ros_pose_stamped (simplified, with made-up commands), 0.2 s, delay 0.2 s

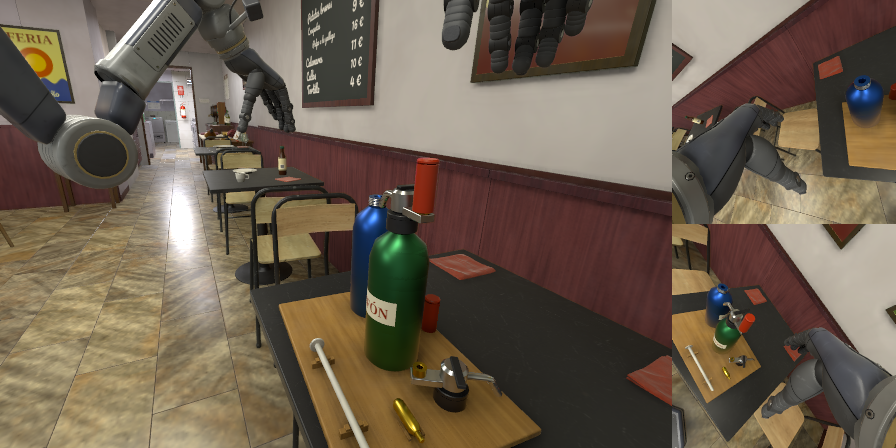R 409 -226 460, 0 0 -100, 100 0 0, 96, tips 15 -12 123, 21 106 124, 4 106 125, -13 107 122, -28 104 102. L 561 223 387, 0 0 -100, -100 0 0, 96, tips 15 12 123, 21 -106 124, 4 -106 125, -13 -107 122, -28 -104 102. Base. Camera 139 -314 409, 73 61 -32, 65 -76 2
right_pose: {position: {x: 0.4092, y: -0.2255, z: 0.4600}, orientation: {x: -0.707, y: -0.707, z: 0.001, w: 0.001}}
right_gripper: {position: 0.0960}
right_thumb: {thumb_x: 0.0149, thumb_y: -0.0120, thumb_z: 0.1231}
right_index: {index_x: 0.0211, index_y: 0.1056, index_z: 0.1242}
right_middle: {middle_x: 0.0039, middle_y: 0.1063, middle_z: 0.1253}
right_ring: {ring_x: -0.0126, ring_y: 0.1067, ring_z: 0.1216}
right_little: {little_x: -0.0282, little_y: 0.1044, little_z: 0.1022}
left_pose: {position: {x: 0.5615, y: 0.2234, z: 0.3871}, orientation: {x: 0.707, y: -0.707, z: -0.001, w: 0.002}}
left_gripper: {position: 0.0960}
left_thumb: {thumb_x: 0.0150, thumb_y: 0.0120, thumb_z: 0.1231}
left_index: {index_x: 0.0211, index_y: -0.1057, index_z: 0.1242}
left_middle: {middle_x: 0.0040, middle_y: -0.1062, middle_z: 0.1253}
left_ring: {ring_x: -0.0126, ring_y: -0.1069, ring_z: 0.1215}
left_little: {little_x: -0.0282, little_y: -0.1044, little_z: 0.1022}
base: {forward: 0.0000, left: 0.0000, turn_left: 0.000}

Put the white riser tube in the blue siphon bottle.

right_pose: {position: {x: 0.4080, y: -0.2258, z: 0.4604}, orientation: {x: -0.707, y: -0.707, z: 0.000, w: 0.001}}
left_pose: {position: {x: 0.5604, y: 0.2230, z: 0.3879}, orientation: {x: 0.707, y: -0.707, z: -0.001, w: 0.001}}
base: {forward: 0.0801, left: 0.0520, turn_left: 0.003}
